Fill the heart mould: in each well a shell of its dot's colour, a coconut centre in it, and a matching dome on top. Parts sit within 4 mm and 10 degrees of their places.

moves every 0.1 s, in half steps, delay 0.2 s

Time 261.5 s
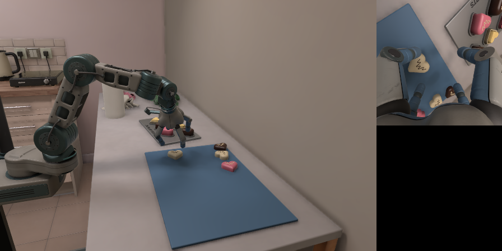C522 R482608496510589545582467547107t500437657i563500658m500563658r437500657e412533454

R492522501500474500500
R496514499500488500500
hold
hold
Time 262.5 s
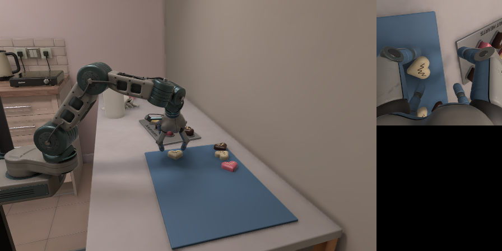C522 R480613497495590543563469571107t500437657i563500658m500563658r437500657e420539454

R506532505
R502524501498500499500
R500514500
R500504500
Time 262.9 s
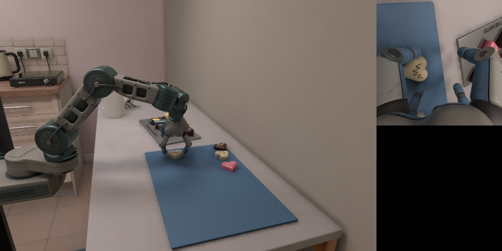C522 R482618500494590544563469571107t500437657i563500658m500563658r437500657e424542455

hold
Rt500501500i499500500m500499500r501500500
Rt500505500i494500500m500494500r507500500
R500502500i493500500m500493500r508500500
Rt500505500i493500500m500493500r508500500
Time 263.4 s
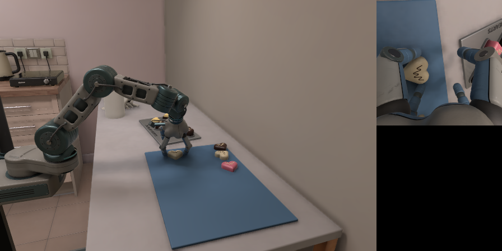C522 R482620500495590543563469572106t500438657i562500658m500562658r438500657e424542455

Rt500505500i493500500m500493500r507500500
Rt500506499i494500499m500494499r506500499
R500500500t500506499i494500499m500495499r507500499
R500502500
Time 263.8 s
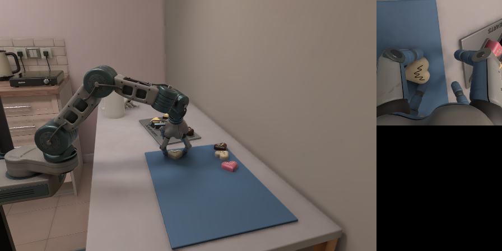C522 R482621500495590543563469572092t500443657i554500658m500554658r445500658e424542455

Rt500504500i499500500m500499500r505500500
Rt500503500i502500500m500501500r504500499
R500502500t500502500i503500500m500502500r503500500
Ri503500500m500503500
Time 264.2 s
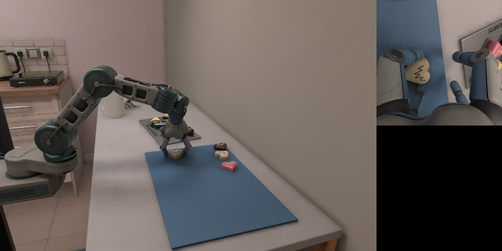C522 R482621500495590543563469572088t500444657i550500657m500551657r445500657e424542455

Rt500501500i504500500m500504500r501500500
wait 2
Rt500504500i496500500m500496500r506500500
R500498500t500505500i495500500m500495500r508500500
R500478500i495500500m500495500
R501456508500504500500
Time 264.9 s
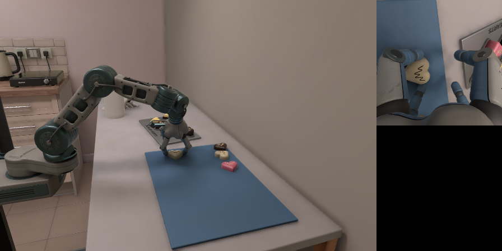C522 R482621500495590543563469572091t500444657i554500657m500554657r444500657e424542456

R501440533500516500500r507501499
R504436561500530500500r507501499
R506450589500544500500
R507468606500552500500e456470555
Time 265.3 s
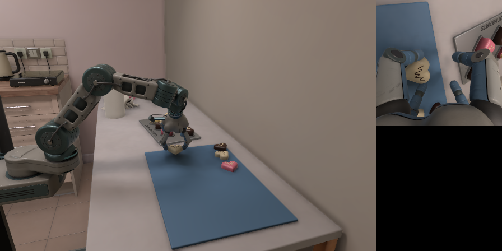C522 R482613502497590543566469568086t500444657i550500657m500550657r445500658e422540457

R507484613500556500500
R508494611501558498500
R507498613500560497500r506501499
R505500612498562499500t500504500i501500500m500501500r506501499
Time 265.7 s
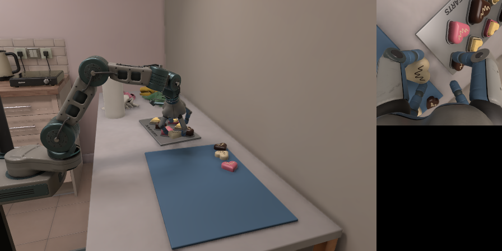C522 R484606520509590542584470546086t500444657i550500657m500550657r445500658e414534468

R503500610498562499500r506501499
R505500609500560497500r506501500
R504504600500556497500i499500500m500499500r507501500
R502510588498550499500r507501500
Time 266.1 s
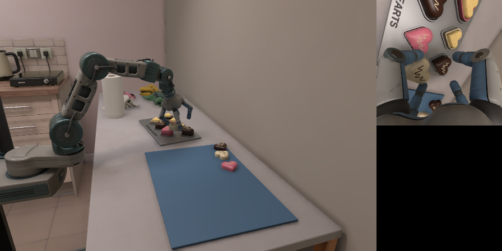C522 R486605545528590533595470501087t500444657i550500657m500550657r445500657e409533485

R501518564498538499500r507501499
R500524540498524499500r507501499
R501518517r507501499
Ri501500500m500501500r506501499
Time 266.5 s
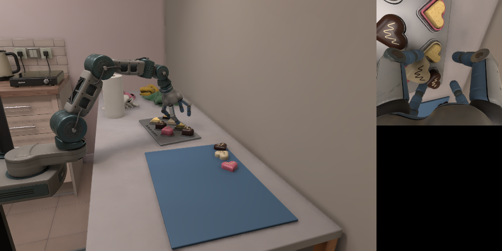C522 R487607563538590521590470469086t500444657i549500657m500550657r445500658e407537504

Rr506501499
R498500499501500498500r506501499
Rr506502500
Ri499500500m500499500r507502500
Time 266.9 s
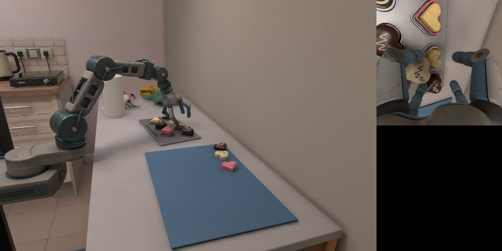C522 R487609565539590519588469465086t500444657i550500657m500550657r445500657e407538507

Rr507502499
R506500505r507502499
R518502516497500500500r507502499
R529504525497498500500r507502499
